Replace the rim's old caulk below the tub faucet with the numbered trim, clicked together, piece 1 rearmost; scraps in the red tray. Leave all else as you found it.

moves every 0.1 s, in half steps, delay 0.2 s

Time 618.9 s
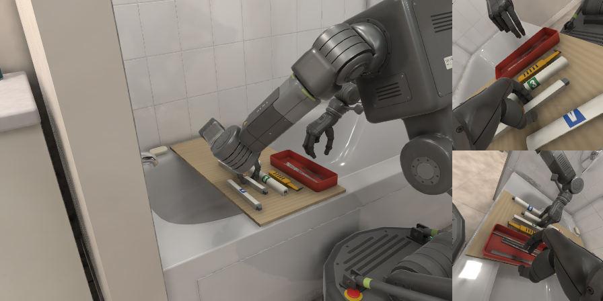C524 R573639546500600500403500476034t515522624i523572625m506571625r490541566l479539560e668577580 L510656542503600494410500457025t518473625i523432626m506433625r490457556l478458551e502593465

L500454498500494500500t499500499r500503504l500500504
L502458500500480500500r500502503
L508472498500462500500t499500500r500501503l500500502
L512488498500434502500
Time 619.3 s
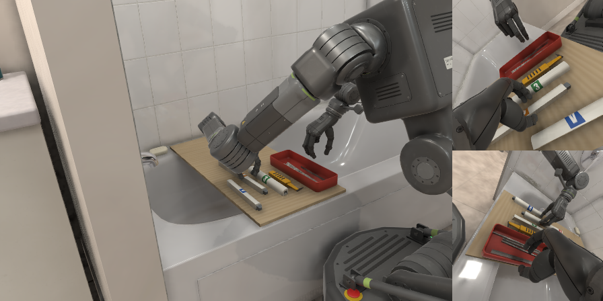C524 R573639546500600500403501476034t515522624i523572625m506571625r490541566l479539560e668577580 L510651542503600494410500456034t516478625i524429626m506429625r490460561l478461556e501592463

L514496496502412502500r500500502l501500502
L518498496502396502500r500499502e528534413
L520498496502388502500e554548421
L522498498502384504500e577560442
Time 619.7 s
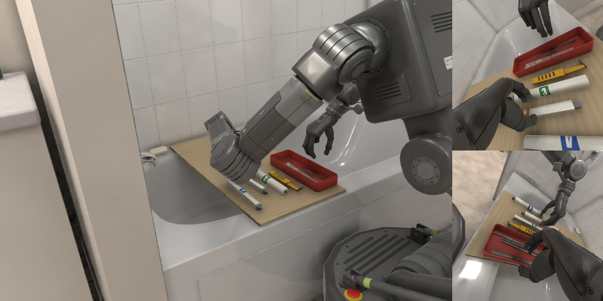C524 R573639546500600500403501476034t515522624i523572625m506571625r490541566l479539560e668577580 L512648542504600496439499421034t515478624i524429626m506429625r490461565l479461559e501594453

L522498498502382504500e597568464
L522498498502380504500e618574491
L520498498500380504500e638574519
L520498498498378504500e649564545
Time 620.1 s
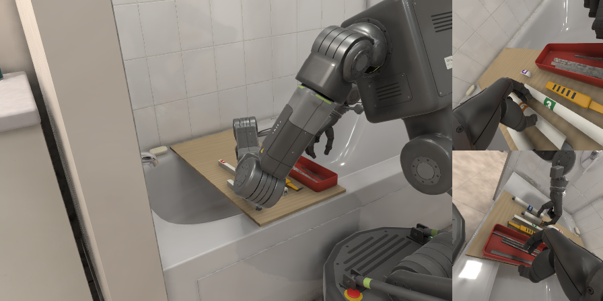C524 R573639546500600500403501476034t515522624i523572625m506571625r490541566l479539560e668577580 L515648542504600500500500400034t515478625i524429626m506429625r490460566l479461559e513604440

L522498498496378504500e613540564
L524498499496376504500e560518579
L522498500496376504500e548506595
L522498500496378504500e570502606
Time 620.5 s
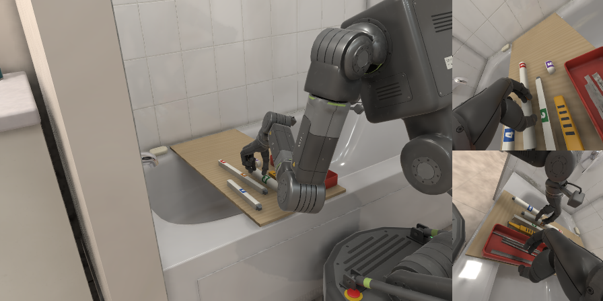C524 R573639546500600500403500476034t515522624i523572625m506571625r490541566l479539560e668577580 L519648542502600502577500436034t515478625i524429626m506429625r490460566l479461559e538616445

L526498501496380502500e570494612
L524498499496392500500e536484603
L518498500496408500500e536480591
L512498500496436500500e549482565
